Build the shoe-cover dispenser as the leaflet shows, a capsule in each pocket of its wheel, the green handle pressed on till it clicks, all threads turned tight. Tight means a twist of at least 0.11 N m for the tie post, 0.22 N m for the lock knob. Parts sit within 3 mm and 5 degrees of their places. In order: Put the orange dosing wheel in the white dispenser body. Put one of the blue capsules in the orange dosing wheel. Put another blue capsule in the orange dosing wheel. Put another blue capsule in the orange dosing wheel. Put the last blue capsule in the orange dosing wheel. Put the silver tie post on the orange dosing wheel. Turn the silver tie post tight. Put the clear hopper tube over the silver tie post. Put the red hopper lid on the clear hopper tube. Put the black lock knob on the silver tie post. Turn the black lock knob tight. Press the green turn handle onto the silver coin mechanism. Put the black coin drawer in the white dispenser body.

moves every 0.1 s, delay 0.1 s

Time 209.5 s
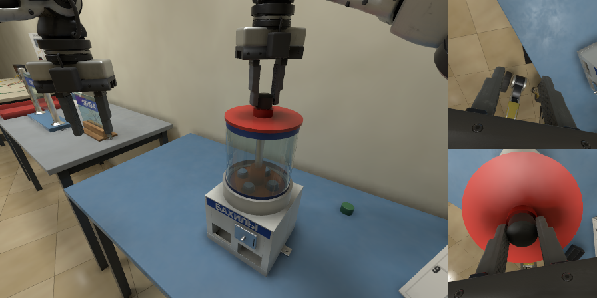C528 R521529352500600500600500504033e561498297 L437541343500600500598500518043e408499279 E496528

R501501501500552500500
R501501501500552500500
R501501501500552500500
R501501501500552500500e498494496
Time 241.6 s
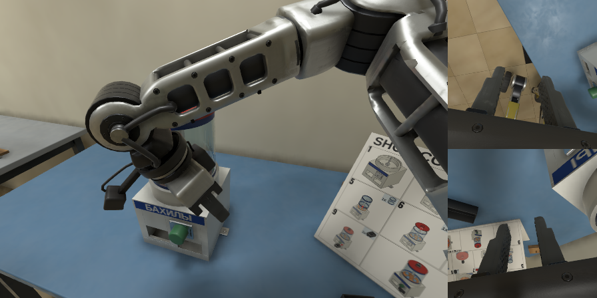C530 R502565316544588516449511585030e547498316 L402540315500600500587500550043e396498244 E476530

R535476508492517506500
R532480508493517506500
R529483508494517507500
R526486509495517508500e539505492
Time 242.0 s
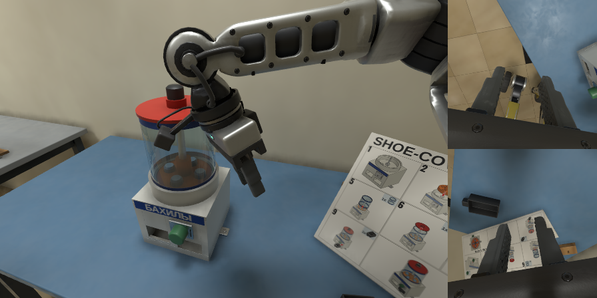C530 R516556319536593496470516594030e568499314 L402540315500600500587500550043e396498244 E476530

R523489509495516509500e537506491
R520492509495516509500
R518494509496516510500
R516497510497516511500
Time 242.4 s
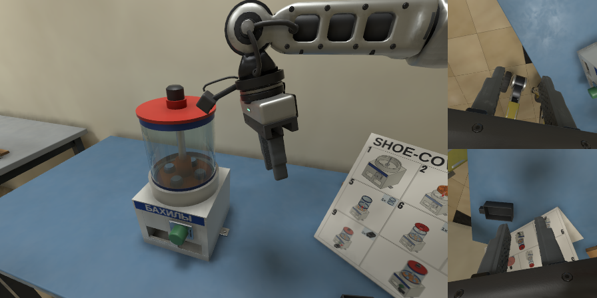C530 R524553322522596483488520597030e579502312 L402540315500600500587500550043e396498244 E476530

R514499510498516511500
R514501511499515511500
R514501511499515512500
R517501511500516512500
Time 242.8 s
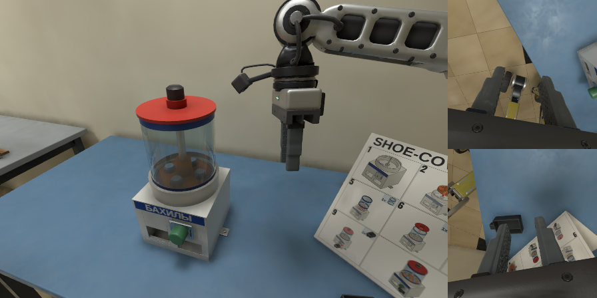C530 R531553327498597478509522597030e595511306 L402540315500600500587500550043e396498244 E476530

R521500512500516511500
R525498512501516511500
R530497512501516511500
R537496512502516511500
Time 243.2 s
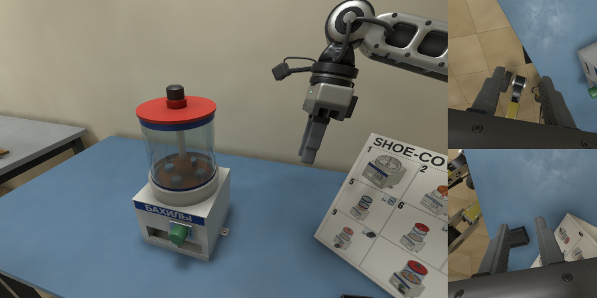C530 R540552331479596481526524593030e604518300 L402540315500600500587500550043e396498244 E476530

R543494513502516510500
R548492512502515509500
R551491511502515508500
R552491510502514507500
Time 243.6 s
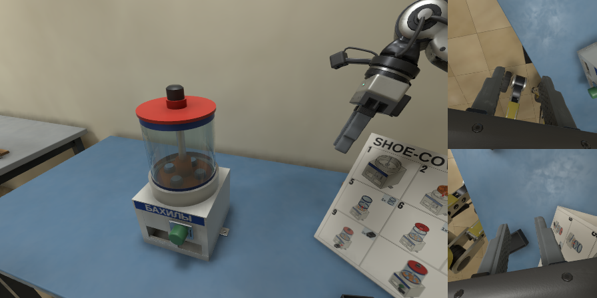C530 R562549337460591492545527585030e616533287 L402540315500600500587500550043e396498244 E476530

R552491510502512506500
R545492508501510505500
R536493506501508504500
R531494505501506502500
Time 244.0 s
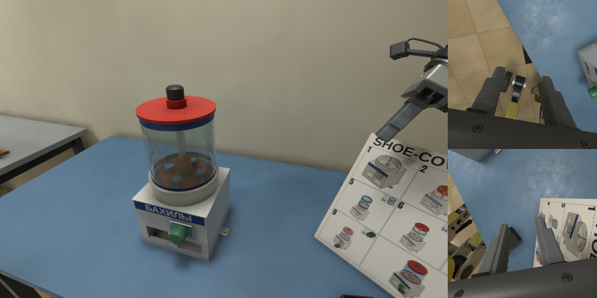C530 R581546340451587501556530577030e618539282 L402540315500600500587500550043e396498244 E476530

R531495506501506502500
R532496506500507503500e502496494 Le500501500
R532497506500508504500e503493493
R534498507500509505500e503492494 Le500498500
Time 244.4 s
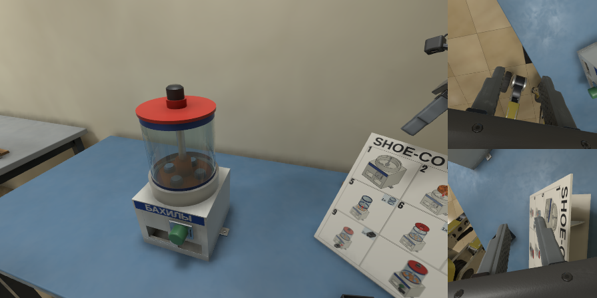C530 R592544342449586505560532573030e619539281 L402540315500600500587500550043e396498244 E476530

R538502510499512507500
R534510511497513509500
R518515510495512509500
R502519507495509508500
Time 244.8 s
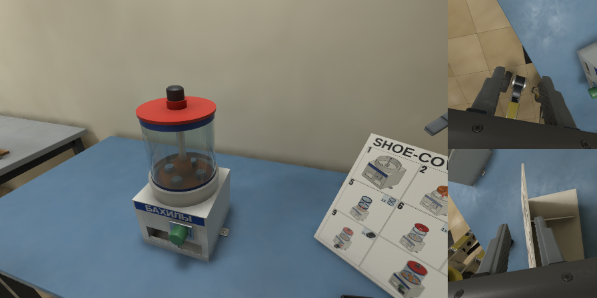C530 R606546346440579513568541561030e620537279 L402540315500600500587500550043e396498244 E476530

R493517505496506506500
R492512503497503504500
R495506501498501502500
hold
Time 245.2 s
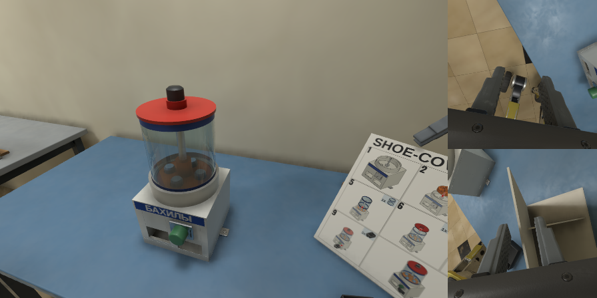C530 R604553348435575513568550553030e620538277 L402540315500600500587500550043e396498244 E476530

hold
R494506500
R488512501
R485516502
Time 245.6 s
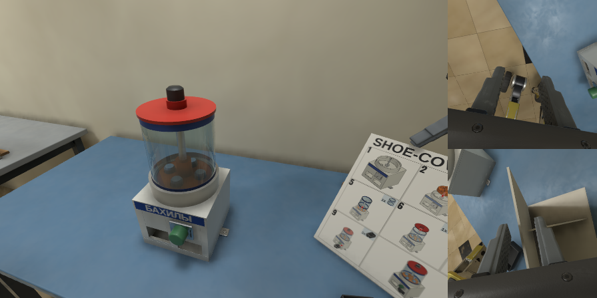C530 R602555348435575512568550553030e621539276 L402540315500600500587500550043e396498244 E476530

R485516502
R487515502
R489511501
R494506501
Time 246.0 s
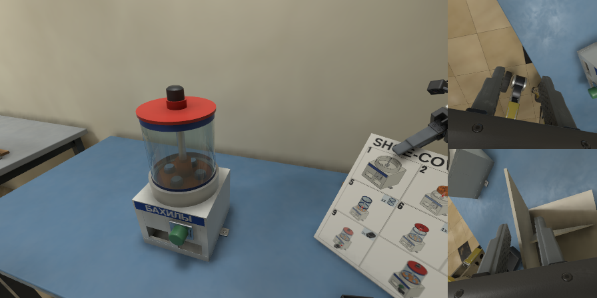C530 R597561349435575512568550553030e621539274 L402540315500600500587500550043e396498244 E476530

hold
hold
R500500500500500500470
hold
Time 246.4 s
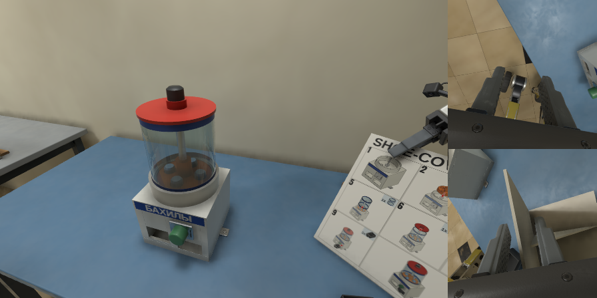C530 R596562349435575512568551553028e622539273 L402540315500600500587500550043e396498244 E476530

hold
hold
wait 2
R493500499500497500500
R485500499500493500500
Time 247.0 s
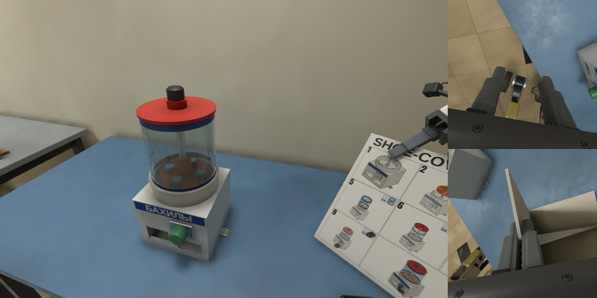C530 R595562349435575513568550553003e622539273 L402540315500600500587500550043e396498244 E476530

R476500499500489500500
R471499499500487500500
R470499498500486500500
R469499498500486500500
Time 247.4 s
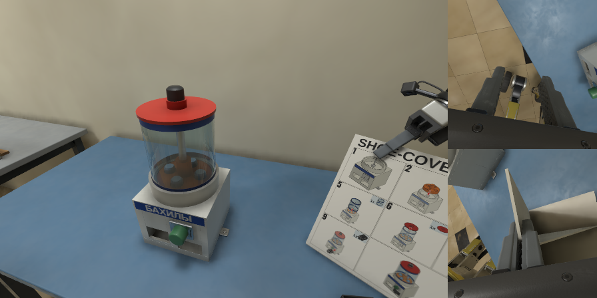C530 R583562348434575501557550565003e620538278 L402540315500600500587500550043e396498244 E476530

R470499499500487500500
R470499499500487500500
R470499499500488500500
R470500500500489500500
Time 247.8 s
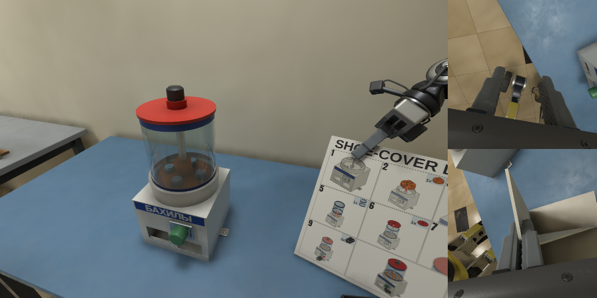C530 R571562348435575488544550574003e617536285 L402540315500600500587500550043e396498244 E476530

R470500502500489500500
R470499503500490500500
R471499505500492500500
R471499506500493500500
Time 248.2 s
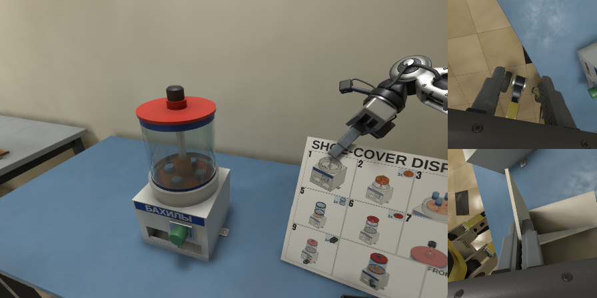C530 R559562349437575480534550580003e614535291 L402540315500600500587500550043e396498244 E476530

R471500508500494500500
R472500510500496500500
R473499512500497500500
R473499512500498500500
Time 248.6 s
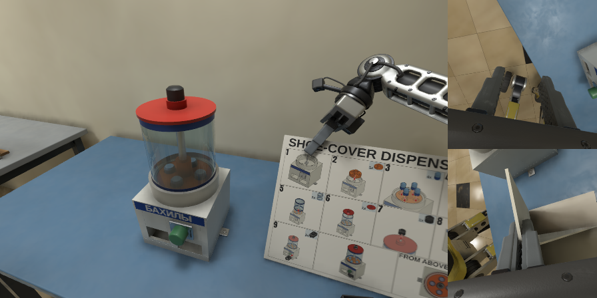C530 R547562353439575475528550582003e608533299 L402540315500600500587500550043e396498244 E476530

R474500513
R476500513
R481500511500500500500
R487500508
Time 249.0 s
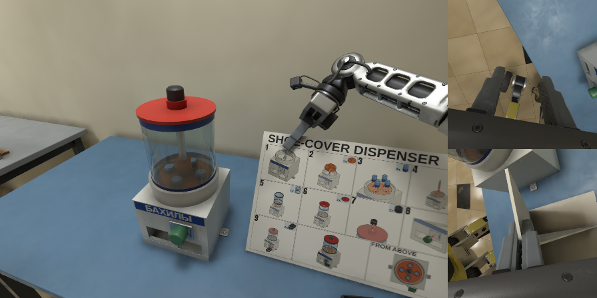C530 R537562358439575474527550582003e600532307 L402540315500600500587500550043e396498244 E476530

R493501504
hold
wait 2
R500501500500500500527
hold
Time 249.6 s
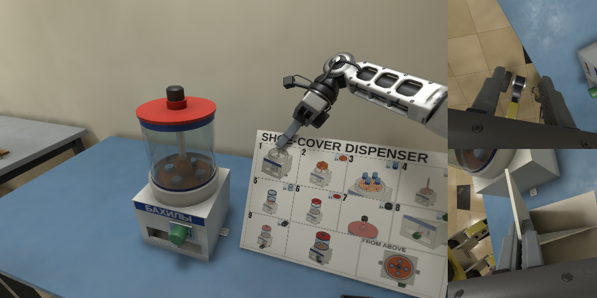C530 R534562360440575474526550582003e597532310 L402540315500600500587500550043e396498244 E476530

R500500500
hold
R504495501
R510488504
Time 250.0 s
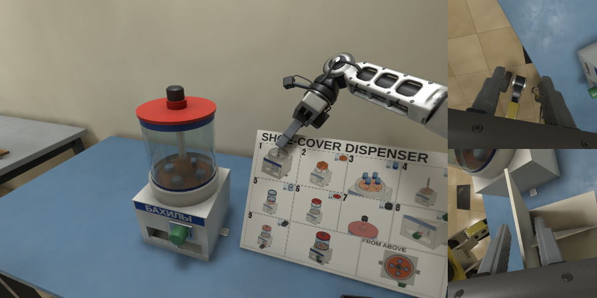C530 R534562360440575474526550582030e597532310 L402540315500600500587500550043e396498244 E476530

R516481508
R519475510501500499500
R512476514505503497500
R498480519510506494500
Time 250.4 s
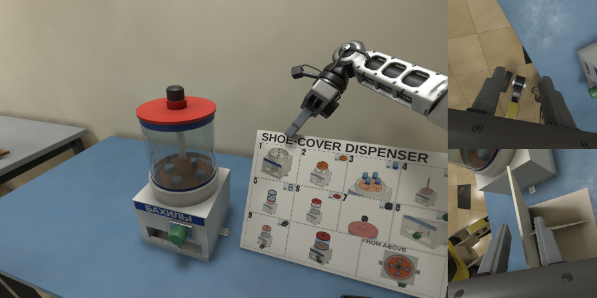C530 R541553363440576475527549583030e596529311 L402540315500600500587500550043e396498244 E476530

R483485524513507491500
R474487528515508490500
R472488529515509490500e480483510
R473487529515509490500e479482508
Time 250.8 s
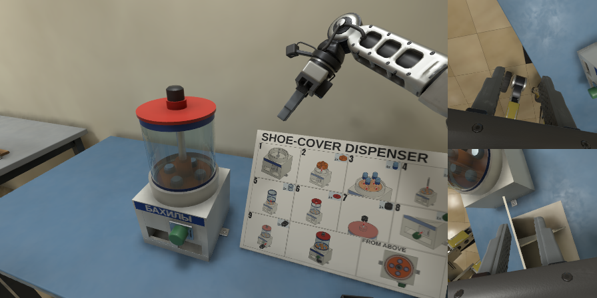C530 R535547372447585494539531586030e591525313 L402540315500600500587500550043e396498244 E476530

R476487527514508491500
R479488523512507493500
R484491518509505494500
R489493513507504496500
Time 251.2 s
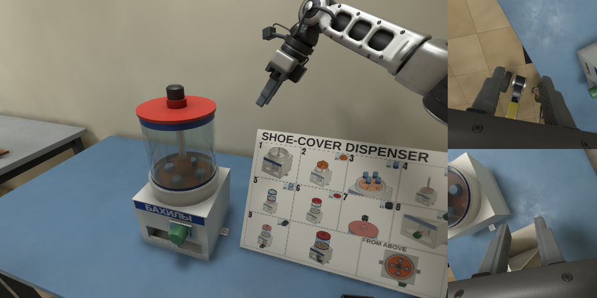C530 R525542384459590516552508585030e582518317 L402540315500600500587500550043e396498244 E476530

R494495508504502498500
R498498503502501499500
hold
hold
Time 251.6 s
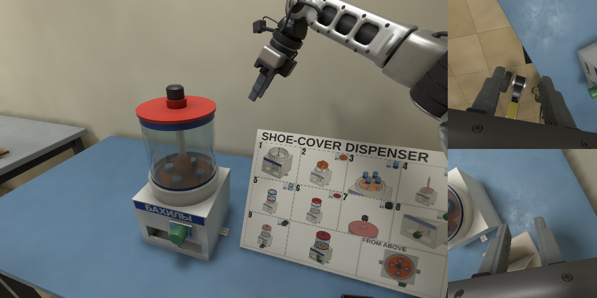C530 R522540387464590524556500583030e578516318 L402540315500600500587500550043e396498244 E476530

hold
B496500502
B484500509
B468500518
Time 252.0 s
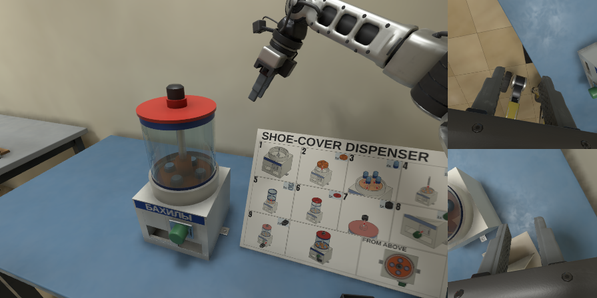C530 R522540387464590524556500583030e579515317 L402540315500600500587500550043e397497244 E476530

B455499525
R499498498 L500498497 B448498529
B448498529
L500500500 B456499525
